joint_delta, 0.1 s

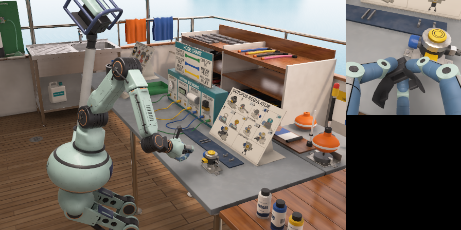R joints 58 28 113 79 75 -27, 398 -265 101, 74 49 -47, 29 -86 -43, 15, tips 0 -18 145, 11 6 143, -15 8 144. Torso joints 154. Base. Camera 50 -1683 883, 17 91 -38, 98 -19 0

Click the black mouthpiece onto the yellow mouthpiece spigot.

R511534511569522555485t499527482i484488489m525474475
